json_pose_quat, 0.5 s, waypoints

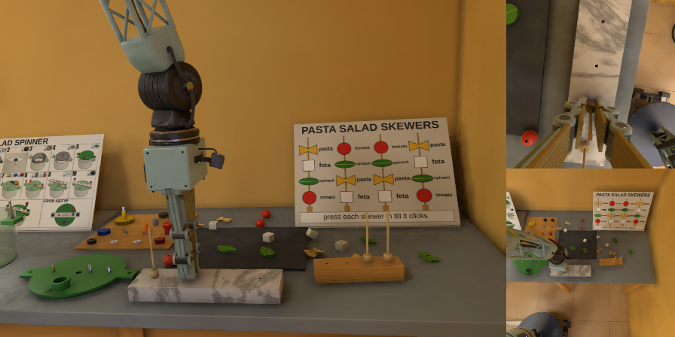R 591 256 60, 0 0 -100, -55 -84 0, 14. Base. Camera 405 -496 404, 40 89 -21, 90 -42 -6
{"arm": {"position": [0.591, 0.256, 0.060], "rotation": [0.000, 0.958, -0.287, -0.002], "gripper": 0.014}, "base": [0.000, 0.000, 0.000]}

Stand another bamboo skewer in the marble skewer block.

{"arm": {"position": [0.590, 0.256, 0.058], "rotation": [-0.001, 0.958, -0.287, 0.001], "gripper": 0.030}}
